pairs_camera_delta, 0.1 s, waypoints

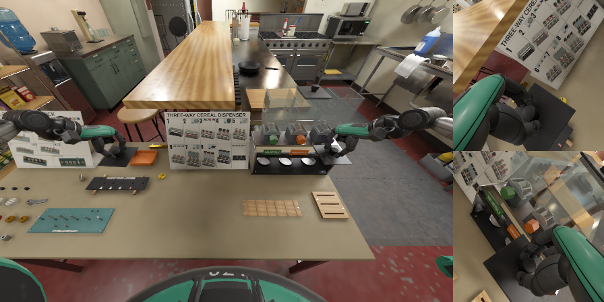R 384 1 543, 0 70 71, -42 -65 64, 18, tips 15 28 124, 24 60 125, 6 62 125, -10 43 56, -22 41 51. L -394 6 543, -1 70 71, -44 64 -63, 17, tips 16 -29 124, 24 -61 126, 6 -61 125, -10 -43 56, -22 -42 51. Base. Head 0 45. Camera 1458, 0 -70 -71

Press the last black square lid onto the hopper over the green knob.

R: position x=-1 y=-1 z=-1 grip=-14 thumb thumb_x=+1 thumb_y=+12 thumb_z=-3 index index_x=-1 index_y=-5 index_z=-2 middle middle_x=+0 middle_y=-7 middle_z=-3 ring ring_x=+0 ring_y=+0 ring_z=+0 little little_x=+1 little_y=+0 little_z=+1 | L: position x=-1 y=+0 z=+0 rotation rx=+0.0 ry=-0.1 rz=-0.2 grip=-14 thumb thumb_x=+2 thumb_y=-13 thumb_z=-4 index index_x=-1 index_y=+8 index_z=-2 middle middle_x=+0 middle_y=+5 middle_z=-2 ring ring_x=+0 ring_y=+0 ring_z=+0 little little_x=+0 little_y=+0 little_z=+0 | base forward=-1 left=-26 turn_left=+0.0 | head pan=-0.8 tilt=-0.5
